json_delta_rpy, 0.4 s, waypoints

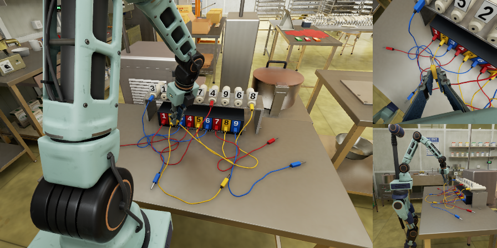R 504 -39 1019, 22 24 -95, 72 -69 -1, 14. Base. Camera -110 -181 1465, 79 13 -60, 14 -99 -3

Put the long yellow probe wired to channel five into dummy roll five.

{"arm": {"position": {"x": 48.4, "y": 30.6, "z": 22.3}, "rotation": {"roll": 0.0, "pitch": -0.7, "yaw": -36.9}, "grip": 0.00}, "base": {"forward": 0.2, "left": 0.0, "turn_left": 0.0}}
